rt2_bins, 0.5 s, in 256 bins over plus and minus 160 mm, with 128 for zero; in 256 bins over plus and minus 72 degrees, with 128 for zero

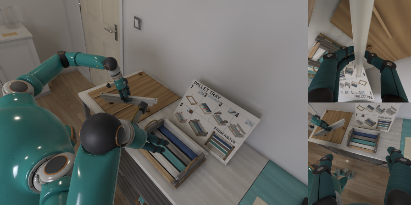R 283 -323 1258, 63 25 -73, 31 -95 -6, 126, tips 0 -75 146, 12 74 147, -12 74 147. L 548 96 978, 29 -29 -91, 72 70 0, 14, tips 0 16 145, 12 -16 146, -12 -15 147. Base. Camera 47 -573 1683, 55 51 -66, 74 -67 10

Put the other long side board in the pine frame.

0 128 128 128 128 128 128 0 128 128 128 128 128 128 128 128 128 102 37 133 127 128 100 255 128 128 128 128 128 128 128 128 128 128 128 128
